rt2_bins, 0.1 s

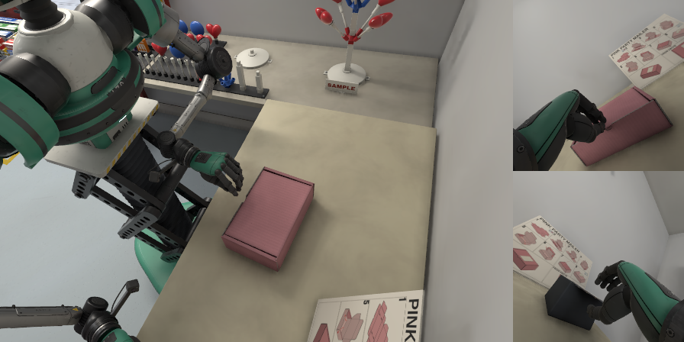R 373 -466 81, 87 -27 -41, 39 -12 91, 42, tips 14 19 125, 21 75 125, 4 75 125, -12 75 122, -27 78 109. L 360 -28 101, 63 -11 -77, -76 7 -64, 0, tips 14 -42 123, 22 -51 126, 4 -51 125, -13 -50 121, -28 -53 109. Base. Camera 642 -407 773, -29 54 -79, 93 34 -11

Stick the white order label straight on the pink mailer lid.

0 132 126 127 128 128 128 144 128 128 128 128 128 128 128 128 128 128 128 128 128 128 128 128 128 128 128 128 128 255 128 128 128 128 128 128 128 128 128 128 128 128 128 128 128 128 128 128
